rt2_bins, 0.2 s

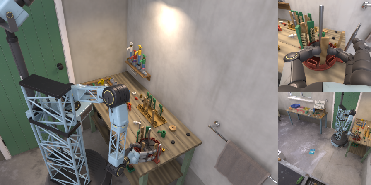R 80 -589 125, 93 -29 -21, -29 -96 4, 15, tips 0 -22 158, 30 95 177, 0 17 161, -30 94 176. Base. Camera -801 -874 1291, 75 29 -59, 39 -92 5

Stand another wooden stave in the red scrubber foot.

0 128 128 128 128 128 128 226 128 126 128 128 128 128 128 130 128 128 128 128 128 128 128
